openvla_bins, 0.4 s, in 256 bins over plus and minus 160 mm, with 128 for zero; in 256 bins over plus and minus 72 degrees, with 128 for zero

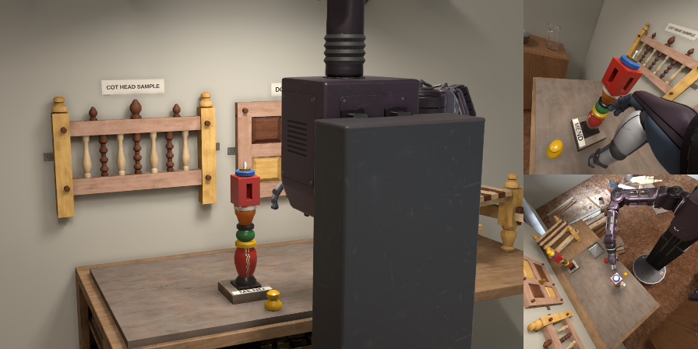R 70 81 1637, -20 98 0, -88 -18 44, 71, tips 13 -3 105, 20 81 105, 6 81 105, -8 34 56, -18 33 50. Base. Camera 631, 0 -98 -19

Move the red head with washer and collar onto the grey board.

126 82 136 113 147 143 225 128 128 128 128 128 128 128 128 128 128 128 128 128 128 128 128 128 128
